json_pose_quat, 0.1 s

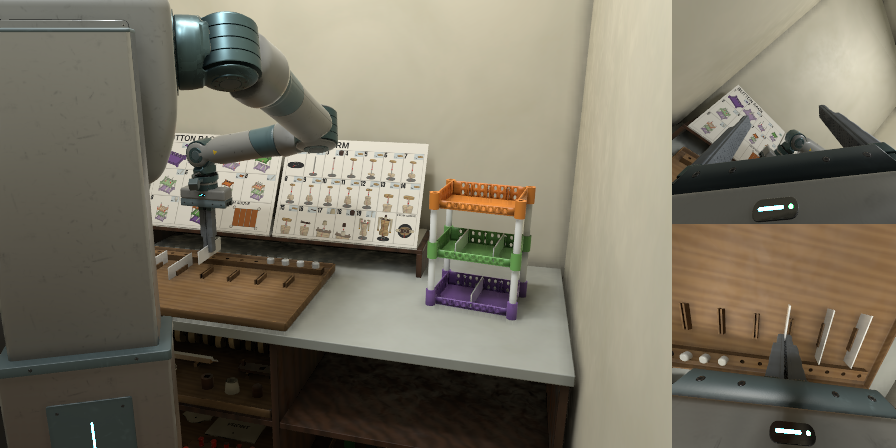R 608 -199 87, 1 0 -100, 49 87 0, 2. L 525 69 347, 74 -56 37, -57 -25 78, 128. Base. Camera -1023 -166 624, 93 -22 -28, -23 -97 0
{"right": {"position": [0.608, -0.199, 0.087], "rotation": [0.003, 0.256, 0.967, 0.001], "gripper": 0.002}, "left": {"position": [0.525, 0.069, 0.347], "rotation": [0.604, 0.553, 0.099, 0.565], "gripper": 0.128}, "base": [0.000, 0.000, 0.000]}

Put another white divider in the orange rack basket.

{"right": {"position": [0.581, -0.252, 0.120], "rotation": [-0.001, 0.261, 0.965, 0.001], "gripper": 0.000}, "left": {"position": [0.524, 0.068, 0.347], "rotation": [0.604, 0.554, 0.099, 0.565]}}
